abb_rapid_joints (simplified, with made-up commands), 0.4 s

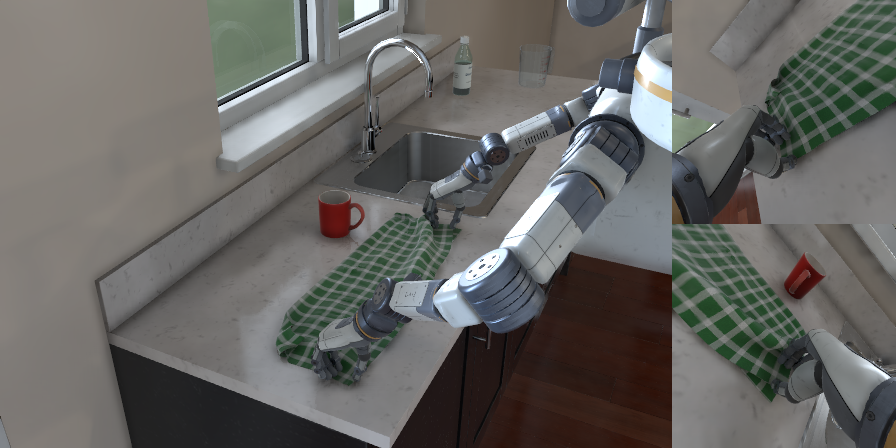R joints 33 66 -65 94 53 -28 20, 442 -283 930, 0 0 -100, 95 31 0, 26, tips 15 26 124, 21 67 125, 4 67 125, -13 68 121, -28 70 109. L joints 32 73 -72 103 26 -32 58, 406 304 927, -1 1 -100, -100 8 1, 26, tips 15 -27 125, 21 -67 126, 4 -67 125, -12 -68 122, -28 -70 109. Torso joints 746. Camera -48 1151 1749, 43 -77 -48, -88 -47 -2
T_ROB_R: MoveAbsJ [33.3,66.0,-64.9,93.8,53.0,-28.3,19.8], v10, fine, tool0;
T_ROB_R: g_MoveTo 25.5;
T_ROB_R: Set_thumb [15.1,26.5,124.4];
T_ROB_R: Set_index [20.9,67.0,125.1];
T_ROB_R: Set_middle [3.7,67.1,125.4];
T_ROB_R: Set_ring [-12.7,67.9,121.4];
T_ROB_R: Set_little [-27.9,70.2,109.1];
T_ROB_L: MoveAbsJ [32.4,72.6,-71.8,103.2,26.5,-31.6,58.3], v10, fine, tool0;
T_ROB_L: g_MoveTo 25.5;
T_ROB_L: Set_thumb [15.3,-26.7,124.8];
T_ROB_L: Set_index [20.7,-67.3,125.6];
T_ROB_L: Set_middle [3.9,-67.1,125.2];
T_ROB_L: Set_ring [-12.4,-68.2,121.6];
T_ROB_L: Set_little [-27.9,-69.6,109.1];
Set_torso [746.4];

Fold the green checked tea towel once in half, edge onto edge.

T_ROB_R: MoveAbsJ [33.0,65.4,-65.1,93.0,52.6,-27.8,19.8], v20, fine, tool0;
T_ROB_R: g_MoveTo 16.1;
T_ROB_R: Set_thumb [15.1,32.5,124.4];
T_ROB_R: Set_index [20.9,63.0,125.1];
T_ROB_R: Set_middle [3.7,62.1,125.4];
T_ROB_R: Set_ring [-12.7,62.9,121.4];
T_ROB_R: Set_little [-27.9,65.2,109.1];
T_ROB_L: MoveAbsJ [32.2,72.0,-71.8,102.5,26.1,-31.3,58.4], v10, fine, tool0;
T_ROB_L: g_MoveTo 14.5;
T_ROB_L: Set_thumb [15.3,-33.7,124.8];
T_ROB_L: Set_index [20.7,-61.9,125.5];
T_ROB_L: Set_middle [3.9,-62.1,125.2];
T_ROB_L: Set_ring [-12.4,-63.2,121.6];
T_ROB_L: Set_little [-27.9,-64.6,109.1];
